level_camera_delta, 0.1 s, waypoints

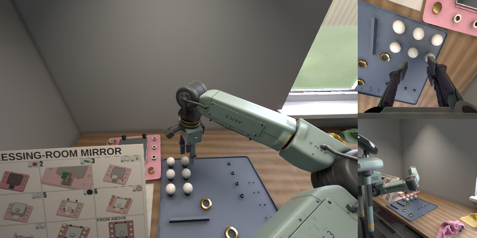R 36 419 370, 0 100 -1, -34 1 94, 47. Base. Camera 547, 0 57 82, 100 0 0

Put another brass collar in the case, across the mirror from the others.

R499499499500500500501 B456542448
